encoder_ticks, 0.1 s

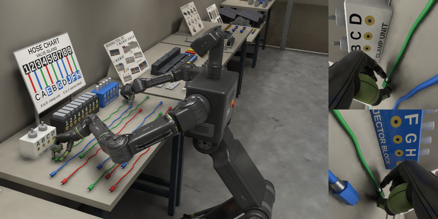R joints 70 46 -87 88 18 -77 43, 604 -377 863, 7 -67 -74, 100 0 9, 8, tips 13 31 124, 15 66 126, 6 43 74, -10 40 66, -21 39 59. L joints 61 43 -73 89 12 -82 37, 601 357 864, 6 67 -74, -100 0 -8, 9, tips 14 -31 124, 15 -66 125, 6 -44 74, -10 -40 66, -21 -39 60. Torso joints 391. Base. Camera -320 1544 1804, 31 -85 -43, -93 -36 5
2850,2576,1058,3046,2249,1173,2541,8,13,31,124,15,66,126,6,43,74,-10,40,66,-21,39,59,2744,2542,1218,3060,2185,1119,2467,9,14,-31,124,15,-66,125,6,-44,74,-10,-40,66,-21,-39,60,391,0,0,2048

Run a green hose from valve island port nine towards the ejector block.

2848,2577,1057,3046,2249,1176,2542,9,15,32,125,15,61,126,6,43,74,-10,41,66,-21,39,60,2743,2542,1217,3059,2185,1120,2468,7,16,-34,125,16,-61,125,6,-44,74,-10,-40,66,-22,-39,59,391,0,0,2048
